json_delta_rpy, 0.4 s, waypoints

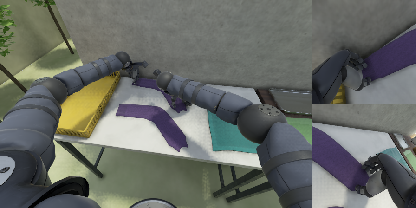R 606 86 24, 1 -1 -100, 78 -62 1, 48, tips 15 15 124, 21 78 126, 4 79 125, -12 79 122, -27 81 109. L 698 387 25, 0 0 -100, -98 -22 0, 29, tips 15 -26 124, 21 -69 125, 4 -71 125, -12 -72 122, -28 -74 110. Base. Camera 124 29 531, 63 25 -74, 36 -93 0

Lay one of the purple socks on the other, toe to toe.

{"right": {"position": {"x": 0.4, "y": 0.4, "z": -11.2}, "rotation": {"roll": -0.1, "pitch": -0.5, "yaw": 0.1}, "thumb": {"thumb_x": 0.2, "thumb_y": -0.2, "thumb_z": 0.0}, "index": {"index_x": 0.0, "index_y": 0.2, "index_z": 0.0}, "middle": {"middle_x": 0.0, "middle_y": 0.1, "middle_z": 0.0}, "ring": {"ring_x": 0.0, "ring_y": -0.2, "ring_z": 0.0}, "little": {"little_x": 0.0, "little_y": 0.1, "little_z": 0.0}}, "left": {"position": {"x": 1.6, "y": 1.2, "z": -11.9}, "rotation": {"roll": 0.0, "pitch": -0.2, "yaw": 0.0}, "grip": 0.36, "thumb": {"thumb_x": -0.3, "thumb_y": 4.1, "thumb_z": 1.0}, "index": {"index_x": 0.0, "index_y": -2.2, "index_z": 0.5}, "middle": {"middle_x": 0.0, "middle_y": -0.3, "middle_z": -0.1}, "ring": {"ring_x": 0.0, "ring_y": -0.6, "ring_z": 0.0}, "little": {"little_x": 0.1, "little_y": 0.2, "little_z": 0.0}}}
